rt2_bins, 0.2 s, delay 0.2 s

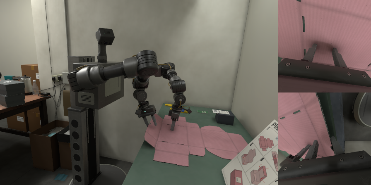R 416 -19 55, 35 16 -92, -93 -3 -36, 41. L 536 84 16, -13 -1 -99, 7 -100 0, 50. Base. Camera 663 -970 493, -33 92 -23, 94 34 3

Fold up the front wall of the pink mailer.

0 145 129 128 127 145 132 161 128 128 128 128 128 128 139 128 128 128
